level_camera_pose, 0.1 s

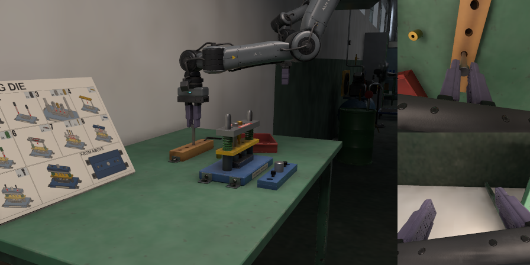R 415 93 1868, 0 100 0, -27 0 -96, 94. L -17 205 1291, 1 100 0, -89 1 46, 16. Base. Camera 1160, 0 18 98, 100 0 0
R604523717500600500473500404094 L496551573501600500411501546016 B500500500

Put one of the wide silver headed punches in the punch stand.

L495557573501600500411501546000
